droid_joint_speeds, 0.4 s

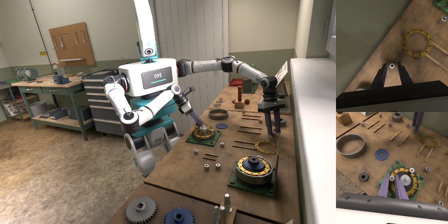R joints 66 11 -81 119 -133 82 46, 358 123 863, 30 45 -84, 83 -56 0, 19. L joints 95 40 -114 55 -73 62 -5, 648 359 826, 23 -7 -97, -30 -95 0, 38. Torso joints 308. Base. Camera 1135 -564 1363, -80 48 -36, 56 82 -12

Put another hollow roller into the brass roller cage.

[0.00, 0.00, 0.00, 0.00, 0.00, 0.00, 0.00, 0.74, 0.00, 0.00, 0.00, 0.00, 0.00, 0.00, 0.00, 1.00, 0.000, 0.000, 0.000, 0.000]
